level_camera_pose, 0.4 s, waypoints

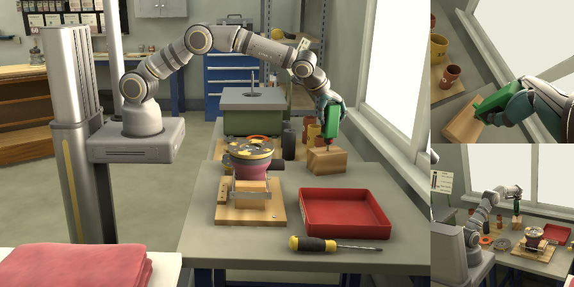R 358 350 1156, 2 100 1, 97 -2 25, 36, tips 13 14 104, 17 63 105, 3 62 105. Base. Camera 521, -1 34 94, 100 2 0
R589588539502600501597498525036t500500500i500500500m500500500 B500500500

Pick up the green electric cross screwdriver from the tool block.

R589586539502600501597498523022t502526493i500485497m500484495
